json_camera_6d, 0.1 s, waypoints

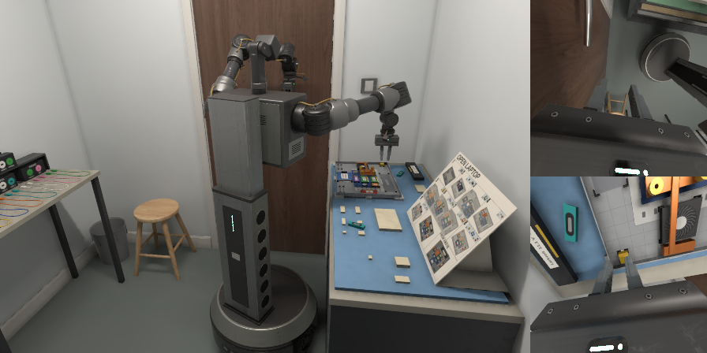R 620 -96 1740, 5 91 41, -98 -3 19, 22. L 139 -411 1880, 4 91 41, -25 40 -88, 38. Base. Camera 1509, -4 -91 -40
{"right": {"position": [0.620, -0.096, 1.740], "rotation": [-0.187, 0.408, -0.893, -0.981, -0.033, 0.190], "gripper": 0.022}, "left": {"position": [0.139, -0.411, 1.880], "rotation": [0.967, 0.068, -0.245, -0.251, 0.403, -0.880], "gripper": 0.038}, "base": [0.000, 0.000, 0.000]}

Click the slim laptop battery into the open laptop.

{"right": {"position": [0.683, -0.087, 1.705], "rotation": [-0.187, 0.407, -0.894, -0.981, -0.035, 0.190], "gripper": 0.022}, "left": {"position": [0.138, -0.411, 1.880], "rotation": [0.965, 0.070, -0.251, -0.257, 0.409, -0.875], "gripper": 0.038}, "base": [0.000, 0.000, 0.000]}
